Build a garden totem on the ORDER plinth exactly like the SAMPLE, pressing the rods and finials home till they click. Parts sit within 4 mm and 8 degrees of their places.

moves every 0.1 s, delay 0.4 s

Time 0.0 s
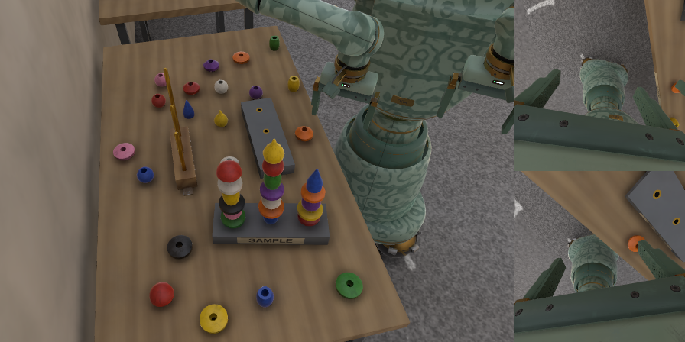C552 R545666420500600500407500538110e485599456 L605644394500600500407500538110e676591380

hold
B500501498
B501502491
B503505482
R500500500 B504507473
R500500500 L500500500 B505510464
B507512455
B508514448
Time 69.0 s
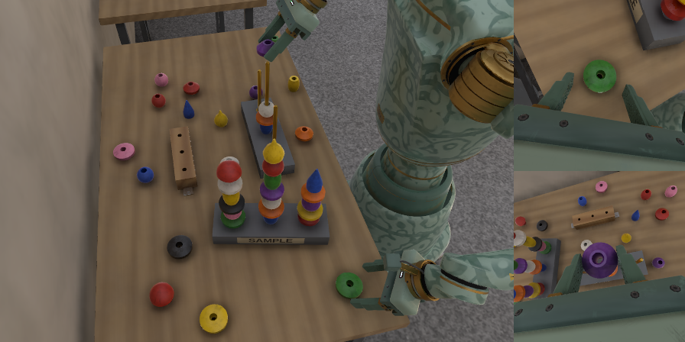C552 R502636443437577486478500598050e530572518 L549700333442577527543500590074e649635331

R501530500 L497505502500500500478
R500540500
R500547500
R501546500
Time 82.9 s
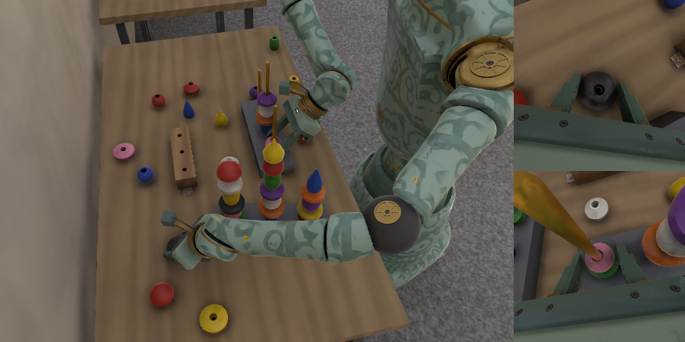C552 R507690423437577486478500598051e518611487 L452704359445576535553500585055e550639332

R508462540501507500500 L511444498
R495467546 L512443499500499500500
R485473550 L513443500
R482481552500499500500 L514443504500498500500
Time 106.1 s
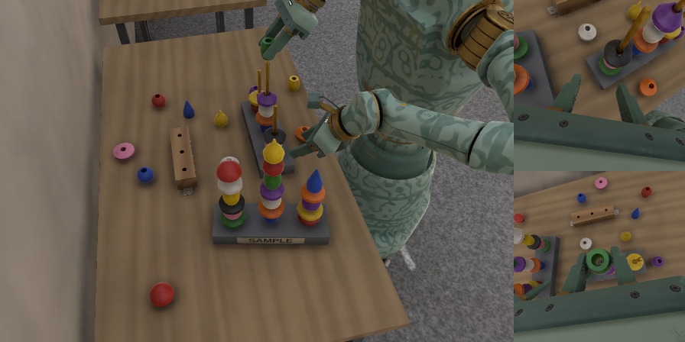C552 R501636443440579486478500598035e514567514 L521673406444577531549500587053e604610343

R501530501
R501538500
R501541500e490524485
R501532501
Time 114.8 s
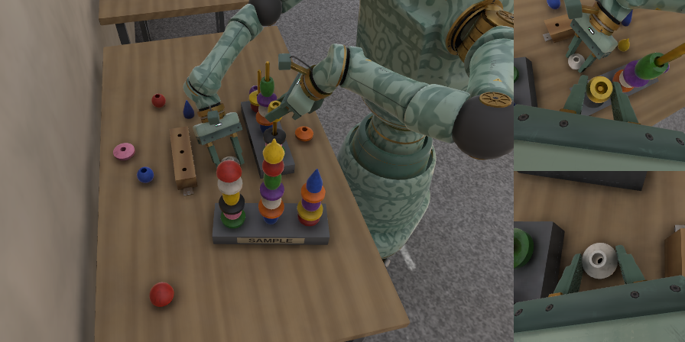C552 R480704415530577443412500453049e504645504 L506667422441577525538500592035e578609351

hold
hold
hold
L501498500
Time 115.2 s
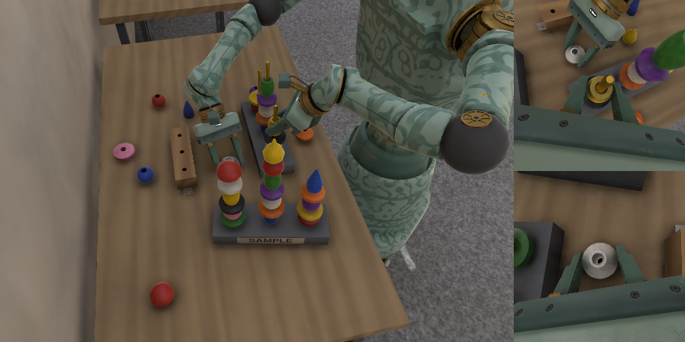C552 R480704415530577443412500453049e504645504 L506675422441577525538500592035e578613351

L504491498e503492500
L505483498e506486498
L498476500500498500500e500482502
L487473504500497500515
L471472510500497500500
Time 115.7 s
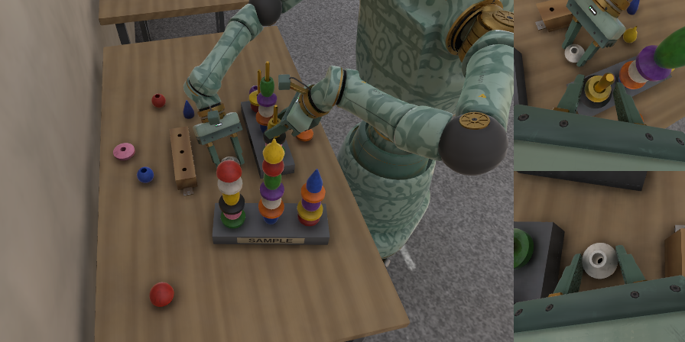C552 R480704415530577443412500453049e504645504 L507675422441577525538500592045e578613351

L460472513
L456468511
R500498501500501500500 L457464505499501500500
R500491502500503500500e494492510 L458464497499504501500
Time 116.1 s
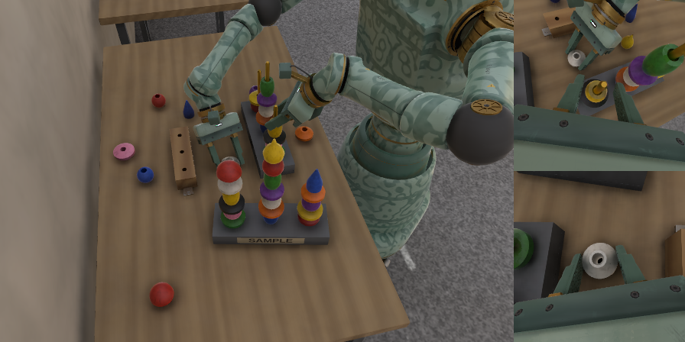C552 R481704415530577443412500453049e503645504 L504665423440577523535500594059e575604354

R500481505500506500500 L458469490500506501500
R501470510500510500500 L461478485500508501500
R502463516500513500500 L466487483500509500500
R503458521500516500500 L474489488500507500500
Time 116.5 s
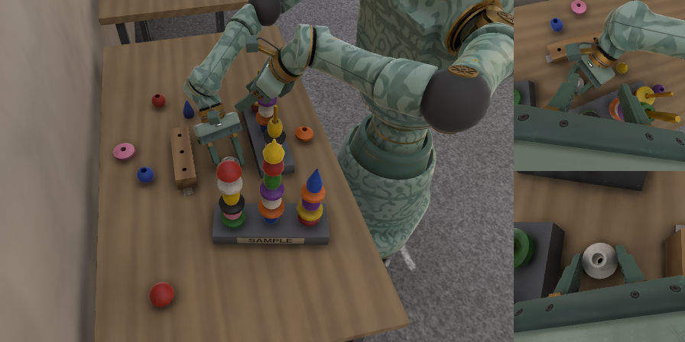C552 R481704415530577443411500454049e502644506 L486652426440577523536500593060e566596362

R504457523500517500500e486461542 L482489494500504501500
R504455522499517500500 L491492499500502501500
R502454521500517500500
R501453518500517500500
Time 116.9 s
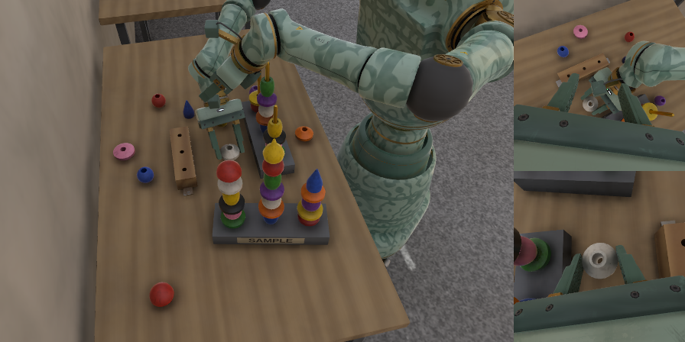C552 R481693419522577440406500466049e497638517 L471644421443577529545500589060e562598364

R500452514500517500500
R502454510500517500500
R505460505500517500500e505460504
R510469500500516500500
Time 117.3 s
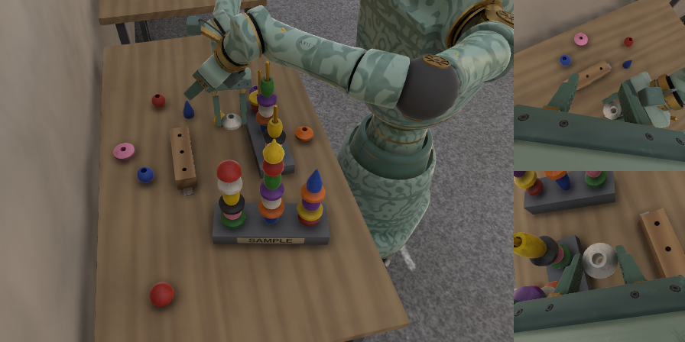C552 R482673430503577436400500494049e492617536 L466641419444577532549500587060e560600366

R514478495500516499500
R518486492501515499500
R520491490501515500500
R522495489500515500500
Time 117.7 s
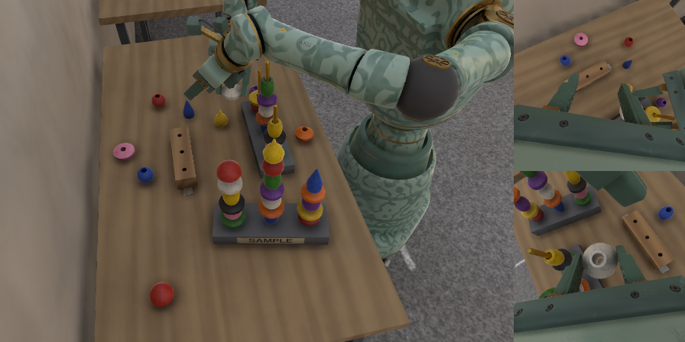C552 R483657433489576436401500516049e494604539 L466641419444577532549500587060e560600366

R524496488500515500500
R526495488500516500500
R527495488500517499500 L501499500
R526497488499517499500
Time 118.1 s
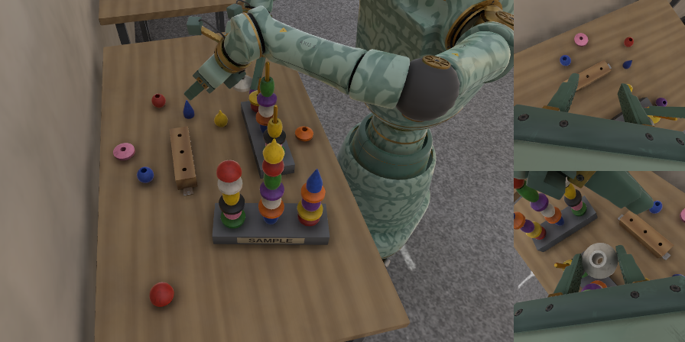C552 R491650430474577442409499541049e497591530 L467641419444577532549500587060e560600366

R523500489499516500500
R516502491500513500500
R510503493500509500500
hold
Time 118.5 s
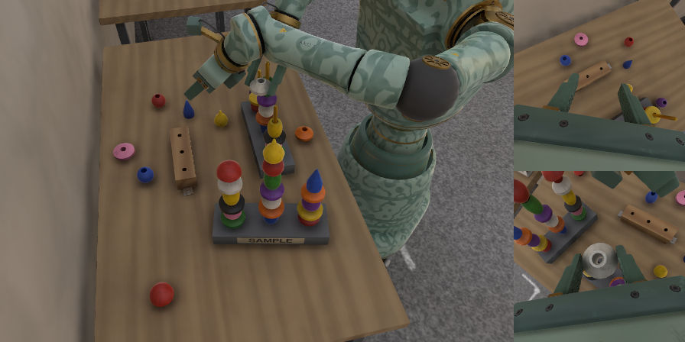C552 R501649425461577449421500561049e503583515 L467641419444577532549500587060e560600366

hold
hold
R501500500
R501501500
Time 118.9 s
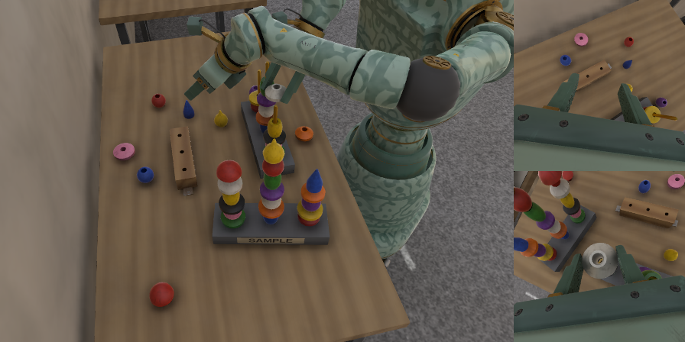C552 R507650421453577456431500573049e507580506 L467641419444577532549500587060e560600366

R499506500
R498511501
R499514501
R500515501
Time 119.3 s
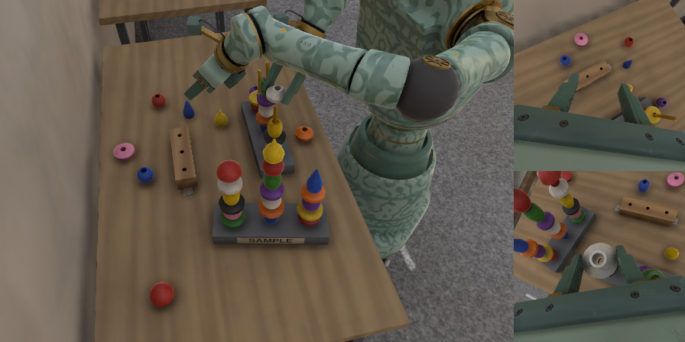C552 R507650421453576456432500573049e508580506 L467641419444577532549500587060e560600366

R501521500
R501527500
R501522500
R500513501
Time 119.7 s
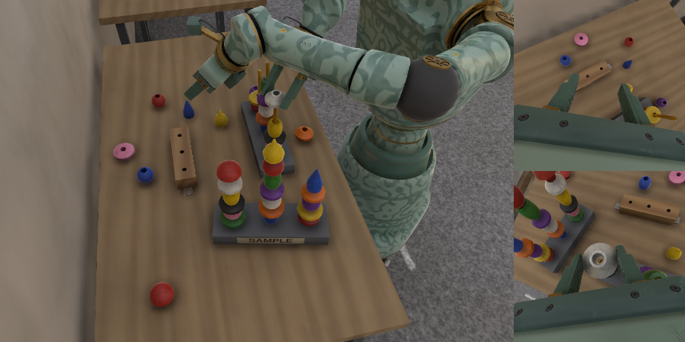C552 R506655421453576456432500573049e506584505 L467641419444577532549500587060e560600366

R501507501
R501504501500501500510
hold
hold
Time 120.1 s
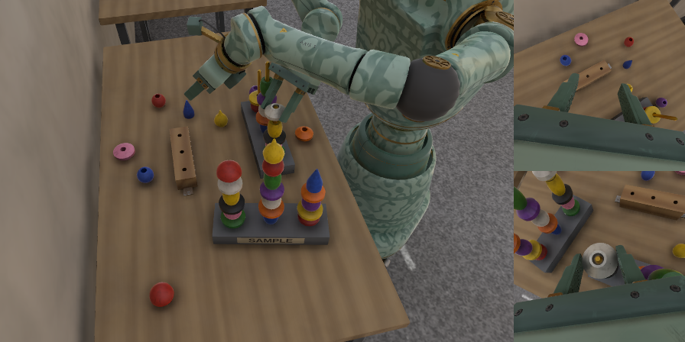C552 R506664421453577456432500573049e505589502 L467641419444577532549500587060e560600366

hold
R501498500
R505492503500501500500
R511485507500502500500
